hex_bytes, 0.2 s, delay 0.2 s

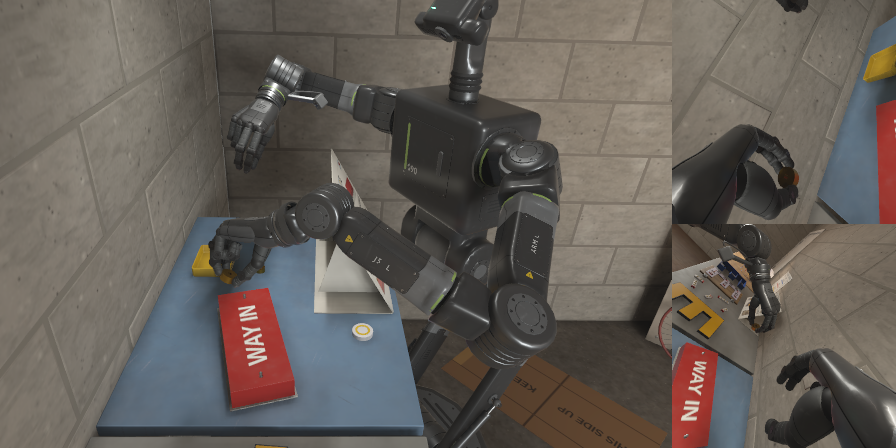R -173 383 940, -30 92 -25, -18 -31 -93, 45, tips 15 17 125, 24 77 126, 6 76 125, -10 40 66, -21 39 60. L -165 467 663, -43 90 -11, 78 30 -55, 18, tips 14 -29 124, 23 -62 125, 6 -63 124, -10 -43 56, -22 -42 51. Base. Camera 750, 1 49 87, 100 -3 0

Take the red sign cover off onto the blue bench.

9278AE9E08C27F3A3C89D8008008008008008008008008008008008008008008007F8805805800800800F66800800800800800800800800800800800800800800800800800800
